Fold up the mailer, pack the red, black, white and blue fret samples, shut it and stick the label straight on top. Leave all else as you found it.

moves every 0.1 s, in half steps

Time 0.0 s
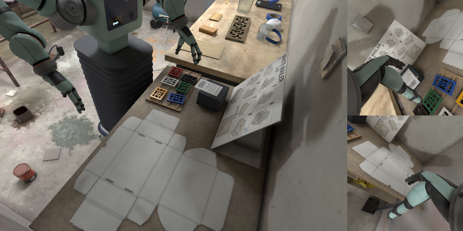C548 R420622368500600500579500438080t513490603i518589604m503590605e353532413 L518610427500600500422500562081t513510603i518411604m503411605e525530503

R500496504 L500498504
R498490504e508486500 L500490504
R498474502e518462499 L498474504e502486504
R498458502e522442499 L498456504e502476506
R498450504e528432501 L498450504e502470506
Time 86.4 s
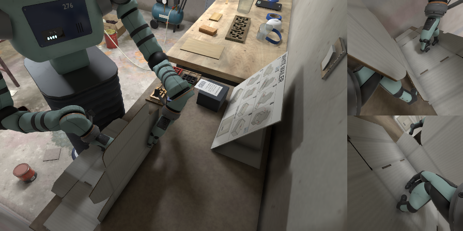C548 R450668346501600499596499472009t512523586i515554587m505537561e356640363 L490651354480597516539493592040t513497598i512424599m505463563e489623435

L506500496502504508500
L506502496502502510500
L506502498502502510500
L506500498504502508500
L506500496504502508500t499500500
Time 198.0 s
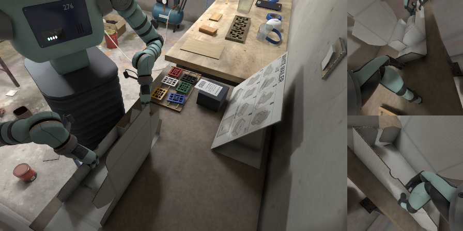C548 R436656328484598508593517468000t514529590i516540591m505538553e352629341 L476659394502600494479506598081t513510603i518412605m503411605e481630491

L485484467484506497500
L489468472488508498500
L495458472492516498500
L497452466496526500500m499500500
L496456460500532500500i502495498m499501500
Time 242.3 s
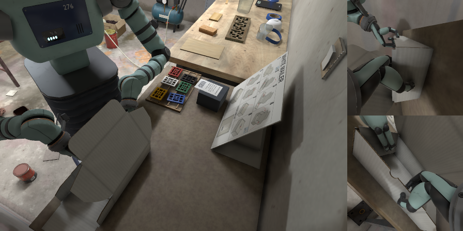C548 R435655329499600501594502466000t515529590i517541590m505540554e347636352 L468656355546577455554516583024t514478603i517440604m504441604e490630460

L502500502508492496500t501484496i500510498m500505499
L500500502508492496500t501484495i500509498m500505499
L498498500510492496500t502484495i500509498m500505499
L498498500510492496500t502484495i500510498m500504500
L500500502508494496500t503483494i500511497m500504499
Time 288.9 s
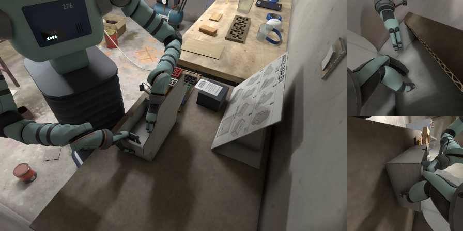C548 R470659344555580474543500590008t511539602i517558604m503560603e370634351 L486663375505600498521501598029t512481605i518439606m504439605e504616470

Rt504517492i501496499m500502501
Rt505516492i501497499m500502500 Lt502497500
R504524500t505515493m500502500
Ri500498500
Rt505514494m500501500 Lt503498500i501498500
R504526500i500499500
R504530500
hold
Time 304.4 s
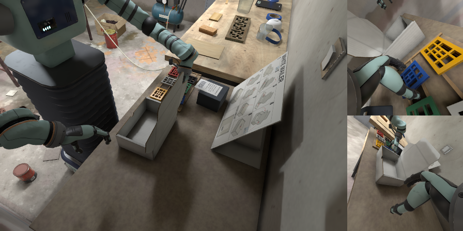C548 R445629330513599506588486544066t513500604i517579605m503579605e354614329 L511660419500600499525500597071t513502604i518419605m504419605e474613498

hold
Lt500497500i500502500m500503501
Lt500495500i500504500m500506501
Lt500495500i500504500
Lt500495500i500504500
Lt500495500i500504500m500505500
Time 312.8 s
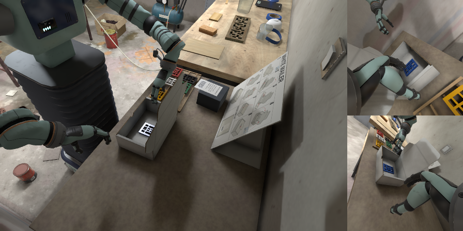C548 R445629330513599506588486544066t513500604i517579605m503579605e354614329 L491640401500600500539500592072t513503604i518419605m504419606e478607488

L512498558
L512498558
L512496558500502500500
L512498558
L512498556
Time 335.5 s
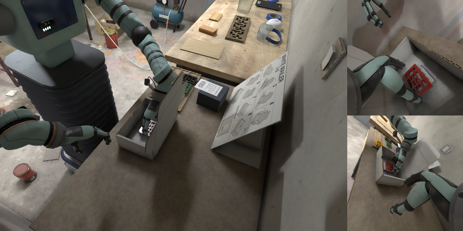C548 R445629330513599506588486544066t513500604i517579605m503579605e354614329 L484654372500600500540500592081t512510603i518412605m504411605e468607460

L502428512500496500500
L509430522500490500500
L520452541500480500500
L528478561500470502500
L535492573500464502500
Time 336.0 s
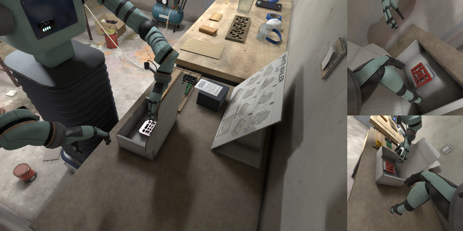C548 R445629330513599507588486544066t513500604i517579605m503579605e354614329 L489640382500600500522500598081t512510603i518412605m504411605e475606471

L537496577500464500500
L537496577500464500500
L537496575500462500500
L535498573502462500500
L535498575502464502500
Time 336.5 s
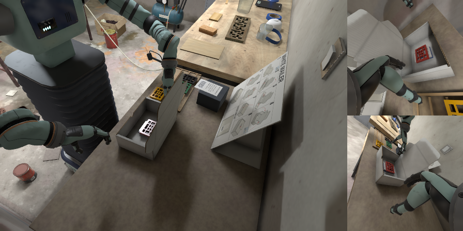C548 R445629330513599506588486544066t513500604i517579605m503579605e354614329 L500640402500600500486500599081t512510603i518412605m504411605e477609492

L537496575500464502500e492506562
L537496575500462500500e490506558
L537496575500462500500e490502556
L537496575500462500500
L535496575502464500500
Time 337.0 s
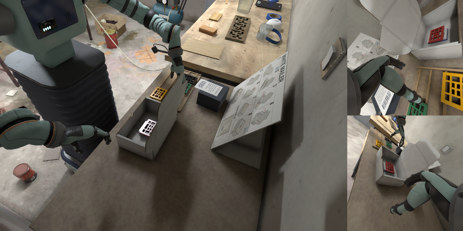C548 R446629330513599506588486544066t513500604i517579605m503579605e354614329 L510639423500600500451500587081t512510603i518412605m504411605e475609510

L535498575502464500500
L535498573500462500500
L535498573500462500500
L535506575502462500500
L535514575502462498500
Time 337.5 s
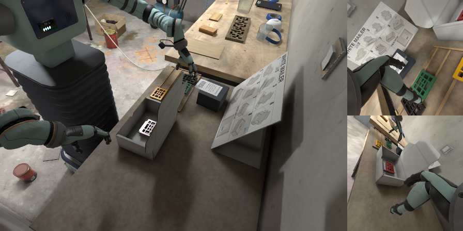C548 R446629330513599506588486544066t513500604i517579605m503579605e354614329 L520640441499600500426500567081t512510603i518412605m504411605e471607523

L535522573502464498500
L535528567500466500500
L528526555500470500500
L518518541502478498500
L509510524
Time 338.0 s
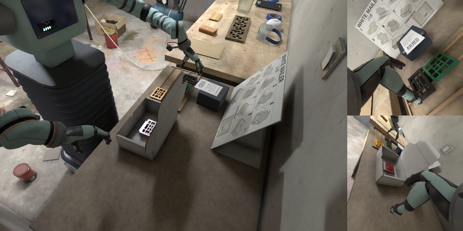C548 R446629330513599506588486544066t513500604i517579605m503579605e354614329 L529647458500600500409500542081t512510603i518412605m504411605e466608529

hold
L498498500500500500500
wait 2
L498496500
L498496498
hold
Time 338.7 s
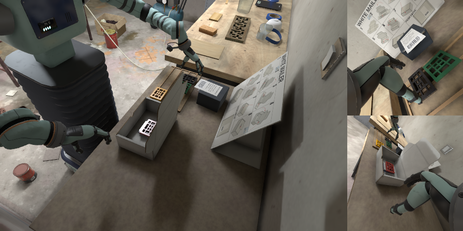C548 R446629330513599506588486544066t513500604i517579605m503579605e354614329 L529648458500600500409500542081t512510603i518412605m504411605e466609529

hold
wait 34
L496518502
L496540502500502500500
L496544502500504500500
L496540502
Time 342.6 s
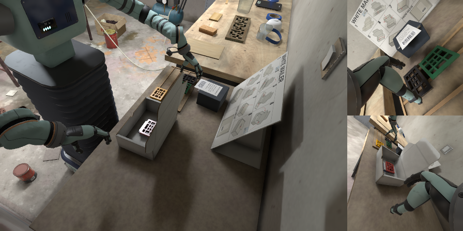C548 R446629330513599506588486544066t513500604i517579605m503579605e354614329 L528655458500600501410499543081t512510603i518412605m504411605e464611529

L496532502
L498522502
L498512502
hold
hold
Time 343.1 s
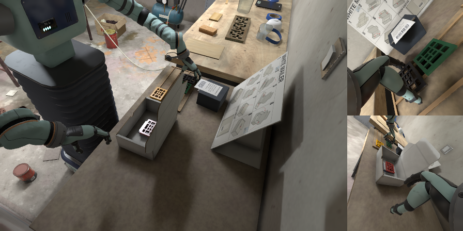C548 R446629330513599506588486544066t513500604i517579605m503579605e354614329 L528661458500600500410499543081t512510603i518412605m504411605e463614528

L498496500
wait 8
Lt500490502i500505501m500504500
Li500505501m500505500
Li500504500
Lt500498500i500497499m500505500
Lm500505500
Lm500505500
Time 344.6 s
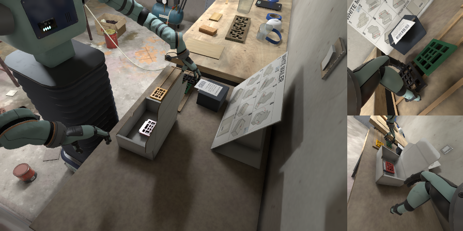C548 R446629330513599506588486544066t513500604i517579605m503579605e354614329 L528661458500600500410500543077t512506604i518415606m504417605e463614528

Lt500495501i500499500m499500500
Lt500491502i500502501m500501500
Lt500487502i500505501m500503500
Lt500487502i500507502m500505501
L498490500m500506500
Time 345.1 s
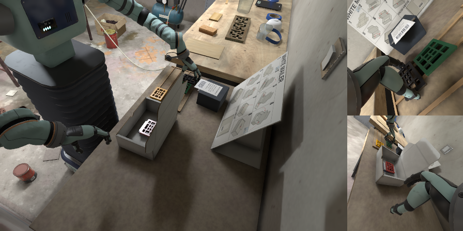C548 R446629330513599506588486544066t513500604i517579605m503579605e354614329 L528660458500600500410499543075t513503605i518415606m503416605e463614528

L498472498t500489501
L492460488
L479462469
L466468447
L453468426500498500500
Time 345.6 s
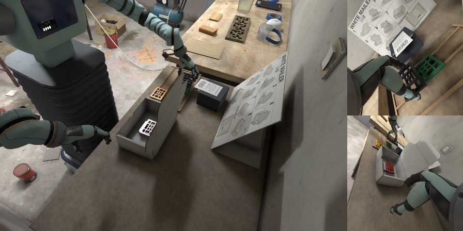C548 R446629330513599506588486544066t513500604i517579605m503579605e354614329 L523652449500600500410500543074t513504604i518416606m503417605e465613525

L445466414
L443466412
L443466410
L443464410500498500500
L445466410
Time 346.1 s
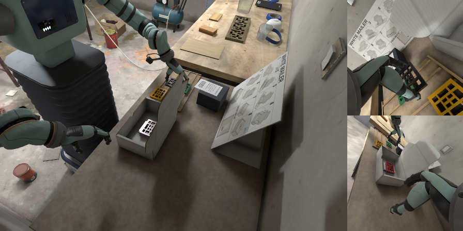C548 R446629330513599506588486544066t513500604i517579605m503579605e354614329 L507643424500600500409500541074t513504604i518416606m503417605e468619506

L446472408
L448482404
L452490402500498500500
L454494400
L456496402498498500500
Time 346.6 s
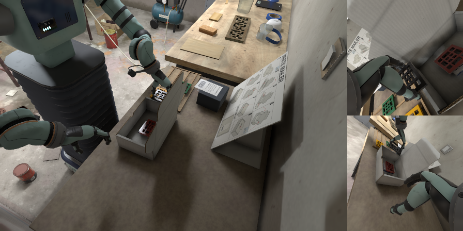C548 R446629330513599506588486544066t513500604i517579605m503579605e354614329 L494640396500600501408499540074t513504604i518416606m503417605e466620479

L456496402e491476410
L458496404t499488501m501505500e501458416
L463502413498498500500e495460424
L472516437
L482532461
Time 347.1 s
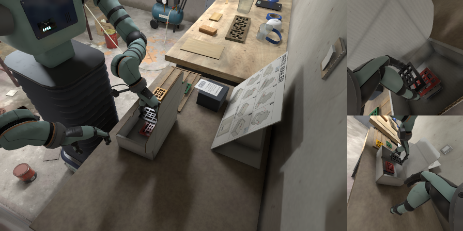C548 R445629330513599506588486544066t513500604i517579605m503579605e354614329 L484643373500600501408499539074t512504604i518416606m504417605e463613457

L493548482
L498552498
L500542506
L500532506
L500526504
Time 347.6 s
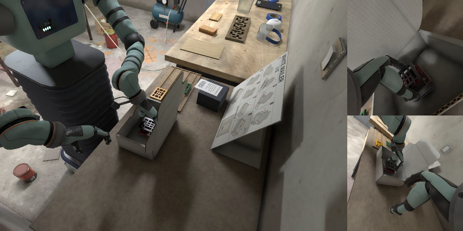C548 R446629330513599506588486544066t513500604i517579605m503579605e354614329 L484655372500600500408499539074t512504604i518416606m504417605e460614456

L500518502
L500508502
hold
L498496504t501488501i499505501
hold
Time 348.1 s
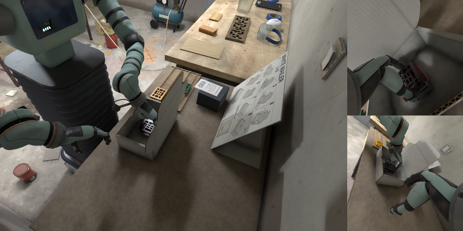C548 R445629330513599506588486544066t513500604i517579605m503579605e354614329 L484657372499600500408499539074t512504604i518416606m504417605e460615457

R504496500504502500500t500496500i500505500m500504500 Lt501493501i499503500m500503500
R518496493512510502500t500494500i500506500m500506500 Lt500499500i501500500m500501500
R532496489520516501500t500495500 Lt499500500i501499500m500499500
R537494485526518501500 L500496502t500501500i500498499m500498500
R539494482528520499500 L500492502m500497500
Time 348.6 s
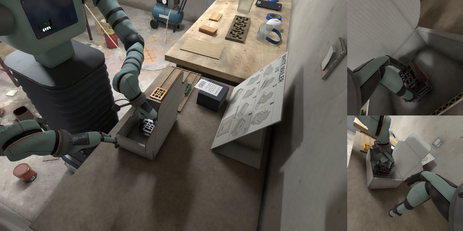C548 R453629327513597522593480531078t513494604i518585605m503585605e360614329 L484657372499600500408499539078t511506604i518416606m504416605e460615457

R541496482528522499500 L500486502t500502500m500496500
R541496484528522501500 L498474504t500505499i500496499m500494500
R539494484528522501500 L498456504t501504499i500494498m500496500e510488496
R539494482528522499500 L500442506502498502500e512482492
R539496482528522499500 L500434510506496506500
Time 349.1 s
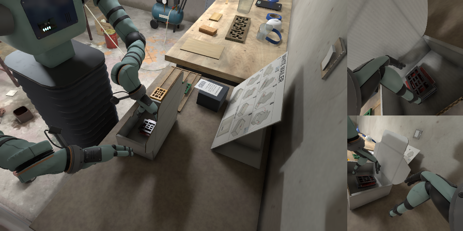C548 R465628322520587545597476505078t513494604i518585605m503585605e369613330 L484647372498600501408498538081t512511603i517414605m504411605e462613456

R541496484528522499500 L501446514509496514500t501500500i500497499
R541496484528522499500 L501474522515492521500
R539496482528524501500 L503496528519488527500
R539496482528524501500 L503508532519488529500e503482486
R539496484528522499500 L503510532519490529500e520472491
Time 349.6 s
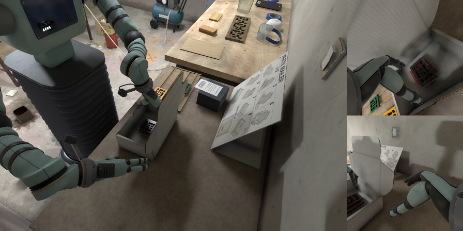C548 R476628317530572563595479478078t513494604i518585605m503585605e379612333 L484643379475596515408471528081t513510603i518412605m504411605e461610453

R540496486526522499500 L503510532519488529500e526464493
R539496484528522501500 L505516528517490525500e524464493
R539496484528522501500 L511524516511494518500e514472491
R542498488526522501500 L514534507506496510500e502484488
R548500494524520499500 L514536501
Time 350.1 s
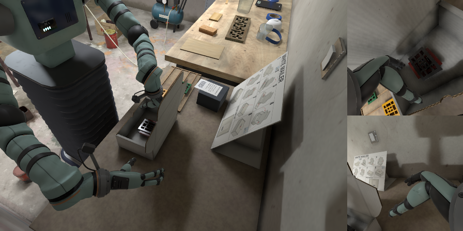C548 R489627313543554573589488456078t513494604i518585605m503585605e389608335 L486651383457587524413453517081t513510603i518412605m504411605e466603451

R550504502518516499500 L514534497
R545508516510510500500 L508528500
R535506521 L502520502
L498516504
R502498506 L496516504
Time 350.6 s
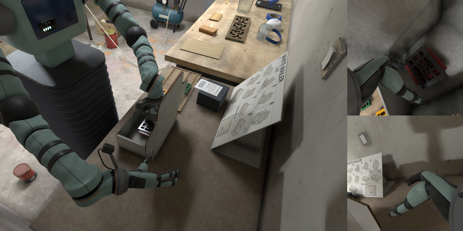C548 R498629315548548574586491450078t513494604i518585605m503585605e399604339 L488658383458588523413454517081t513510603i517413605m504411605e464603449

L498516504
L496520504i501498499
L498520506i501497499m500498500
Li502496499
Li502494498m501496500
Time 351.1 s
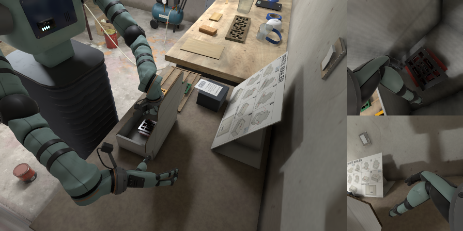C548 R497629315548548573586491450078t513494604i518585605m503585605e400603339 L488658382461589522412457518081t513510603i516415605m503413605e463603448

Li503493498
Lm501495500
L496518508i504492497m501494500
R504498500 Li504491497
R506498500 Li505491496m502494500
Li505490496m502493500
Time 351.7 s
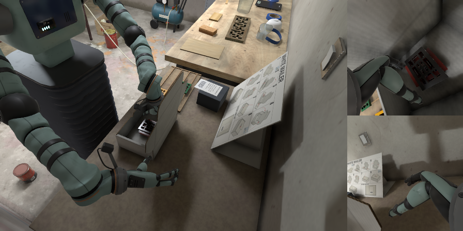C548 R498629315548548573586491450078t513494604i518585605m503585605e401602339 L488658382461589522411457518081t513510603i517415605m503413605e463603448

Li505489496
L496518506m501492500
Li505488495
Li505488495m501491500
Li505488495
Li505489495
Lm501490499
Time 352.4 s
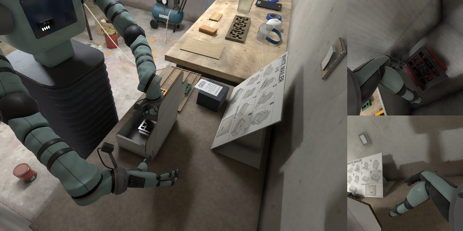C548 R498629315548548573586491450078t513494604i518585605m503585605e401602339 L488658382462590522411458518081t513510603i519410604m503412606e463603448

hold
Li503491496
Lm501489498
hold
Lm501489498
Li503493497m501489498
Li502494497
hold
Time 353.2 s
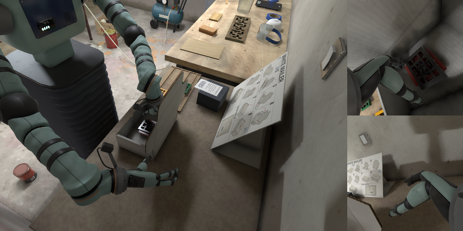C548 R497629315548548573586491450078t513494604i518585605m503585605e401602339 L488658382462590522411458518081t513510603i518409603m503411605e463603448

Li502495498m502488498
hold
hold
Li502496498
Li502497498
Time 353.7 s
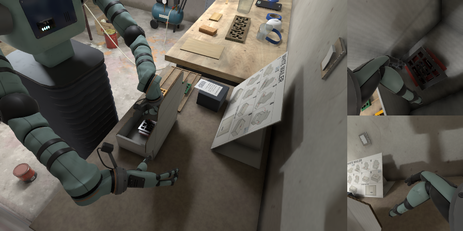C548 R498629315548548573586491450078t513494604i518585605m503585605e401602339 L488658382462590522411458518081t513510603i518409603m503411606e463603448

Lm503487497
Li502498499
hold
Li501499500m503486497
hold
Li501501501m503485497
Li501503501
Li501505501m503485496
Li500507502
Li500508502m504484496
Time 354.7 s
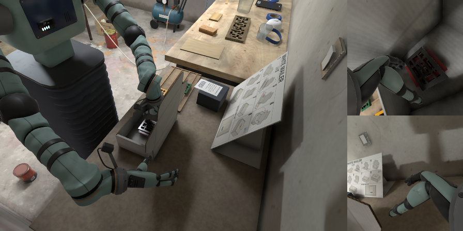C548 R498629315548548573586491450078t513494604i518585605m503585605e401602339 L488658382462590522411458518081t513510603i518410603m503412605e463603448

Li500510503
Li500512503m503483496
Li500514504m503483496
Li499515504
Li500502501m503483496
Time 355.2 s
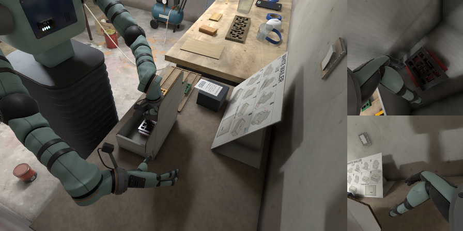C548 R498629315548548573586491450078t513494604i518585605m503585605e401602339 L488658382462590523411458518081t513510603i518424607m504411605e463603448

Li500491498
Li500488497
Li500491498m502483497
Li500492498
Li500492497
Li500492497
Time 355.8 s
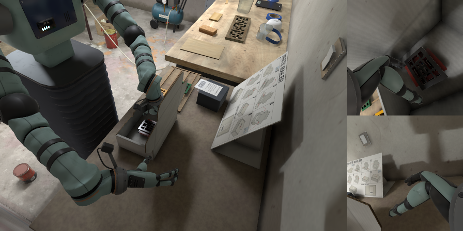C548 R498629315548548573586491450078t513494604i518585605m503585605e401602339 L488658382462589523411457518081t513510603i518413605m504410604e463603448

hold
Li500496499
hold
hold
hold
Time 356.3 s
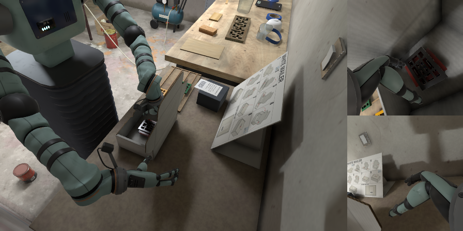C548 R498629315548548573586491450078t513494604i518585605m503585605e401602339 L488658382462590523411457518081t513510603i517410604m504410605e463603448

hold
Li501499500
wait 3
Lm502483497
Li501499499
Lm501483497
Li501500500
hold
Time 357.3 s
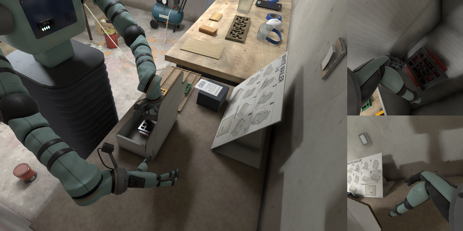C548 R498629315548548573586491450078t513494604i518585605m503585605e401602339 L488658382462590523411458518081t513510603i518410604m504411606e463603448

hold
hold
Li500501499
Li500501500m501482496
Li500502500
Li500501501
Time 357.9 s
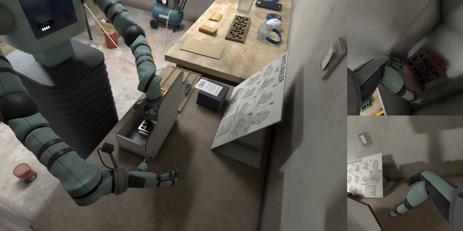C548 R498629315548548573586491450078t513494604i518585605m503585605e401602339 L488658382462590523411458518081t513510603i518411604m503411606e463603448

Li500500501
hold
Lm502482495
hold
Lm502481495
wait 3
Li499499500
hold
hold
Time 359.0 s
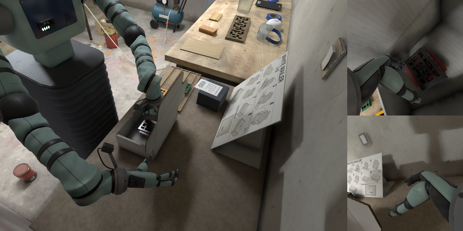C548 R498629315548548573586491450078t513494604i518585605m503585605e401602339 L488658382462590523411457518081t513510603i518411604m503411605e463603448

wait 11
Lm503481496
hold
hold
hold
hold
Li501500500
Lm502481495
hold
hold
R504500504t500501500m500499500
R505498518t500505500i500496500m500495500
R501498530500502502500t500505500
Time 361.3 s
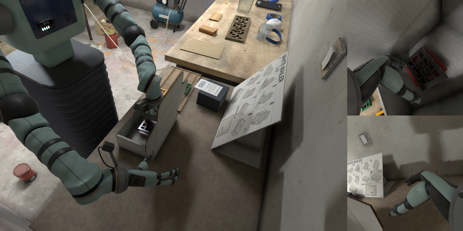C548 R498629317548548573586491450075t513495605i518584606m503583605e400604339 L488658382462590523411458518081t513510603i518411604m504411605e463603448

R493498534t500505500i500496500m500495500
R481496533500500498500t500505500i500496500m500495500 Lm502480494
R457498538496500490500t500505500i500496500m500495500
R438500542493498484500t500505500i500496500m500495500
R444502544496496488500t500504500i500496500m500495500
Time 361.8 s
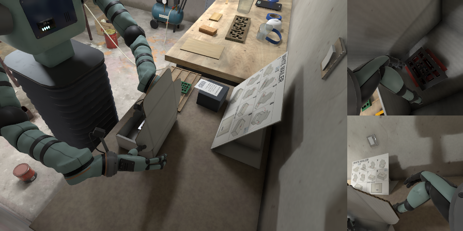C548 R489628327551548571585485449059t512504605i517577606m503575605e383619341 L488658382462590523411458518081t513510603i518410604m503410605e463603448

R464504541500494496500t500504500i500496500m500495500 Li500501500
R480508541500492500500t501504500i500496500m500495500 Lm502481495
R490508542500490500500t501503500i500497500m500495500
R498506546500490500500t501503500i500496500m500495500
R504502544500490502500t501503500i500496500m500495500 Li500502501
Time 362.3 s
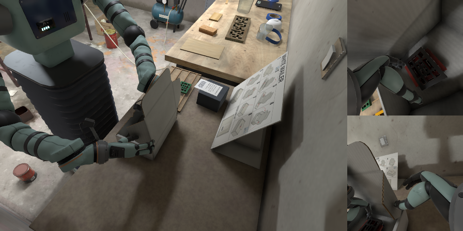C548 R482630338547548574588482455043t511513604i517571606m504568605e375625344 L488658382462590523411458518081t513510603i518410603m503410605e463603448

R510502540500490502500t501503500i500496500m500495500 Li500503501
R515500537500492500500t502503500i500496500m500495500
R519500531t502502500i500495500m500495500e515506513 Lm502482495
R519498525t502503501i500495500m500495500e515506513 Li500504500
R521498521i500494500m500495500 Li500504501
